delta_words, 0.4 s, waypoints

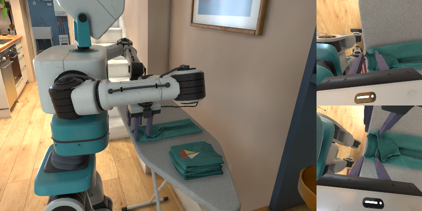R -63 506 910, -10 97 23, 92 0 39, 45. L -105 506 1017, -4 99 -11, 92 8 39, 44. Base. Camera 1434, 1 38 93, 100 -2 0

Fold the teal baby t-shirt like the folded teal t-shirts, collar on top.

R left 2 down 19 near 1 tipaway 0 open 3 L left 1 down 20 close 1 B500500500
